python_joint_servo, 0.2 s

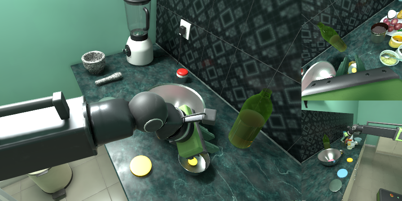R joints -79 255 0 -46 14, 228 936 211, 13 68 -72, 92 -35 -17, 25. Torso joints 796. Camera 399 655 646, -63 35 -69, 48 88 0
arm.servo_j([-1.382, 0.255, 0.002, -0.804, 0.247])
arm.gripper.move(0.025)
torso.move(0.796)

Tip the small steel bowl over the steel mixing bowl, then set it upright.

arm.servo_j([-1.382, 0.255, 0.003, -0.804, 0.246])
torso.move(0.768)
